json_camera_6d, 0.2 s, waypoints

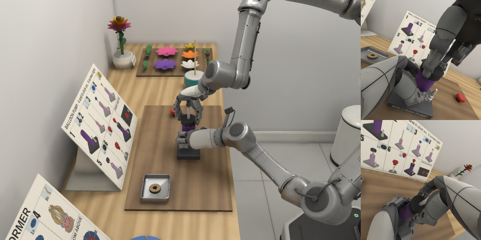R 29 -5 1319, 2 82 58, -82 -32 48, 49, tips 13 18 134, 26 83 135, 7 83 135, -11 46 60. L 29 49 1359, -31 -5 95, 93 -22 30, 39, tips 14 -22 134, 25 -76 135, 7 -79 135, -11 -77 131. Base. Camera 906, -2 -82 -58
{"right": {"position": [0.029, -0.005, 1.319], "rotation": [-0.575, 0.482, -0.661, -0.818, -0.317, 0.480], "gripper": 0.049, "thumb": [0.013, 0.018, 0.134], "index": [0.026, 0.083, 0.135], "middle": [0.007, 0.083, 0.135], "ring": [-0.011, 0.046, 0.060]}, "left": {"position": [0.029, 0.049, 1.359], "rotation": [-0.191, -0.975, -0.118, 0.930, -0.218, 0.295], "gripper": 0.039, "thumb": [0.014, -0.022, 0.134], "index": [0.025, -0.076, 0.135], "middle": [0.007, -0.079, 0.135], "ring": [-0.011, -0.077, 0.131]}, "base": [0.000, 0.000, 0.000]}

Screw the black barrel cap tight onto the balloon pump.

{"right": {"position": [0.028, -0.006, 1.320], "rotation": [-0.683, 0.434, -0.587, -0.730, -0.380, 0.568], "gripper": 0.034, "thumb": [0.015, 0.041, 0.129], "index": [0.025, 0.072, 0.134], "middle": [0.006, 0.074, 0.133], "ring": [-0.011, 0.045, 0.060]}, "left": {"position": [0.029, 0.055, 1.363], "rotation": [-0.197, -0.974, -0.114, 0.929, -0.223, 0.295], "gripper": 0.024, "thumb": [0.014, -0.056, 0.124], "index": [0.023, -0.056, 0.130], "middle": [0.006, -0.068, 0.132], "ring": [-0.011, -0.071, 0.130]}, "base": [0.000, 0.000, 0.000]}
